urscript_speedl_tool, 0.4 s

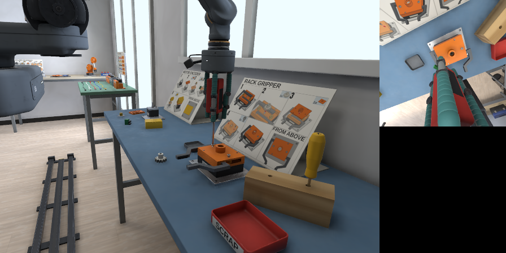R 84 178 731, -1 100 0, 70 1 -71, 47. Base. Camera 1199, 0 29 96, 100 -2 0

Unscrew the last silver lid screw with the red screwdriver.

speedl(in_tool([0.001, 0.000, -0.011, 0.00, 0.00, 0.00]), a=5)
rq_move(187)
set_base([0.000, 0.000, 0.000])
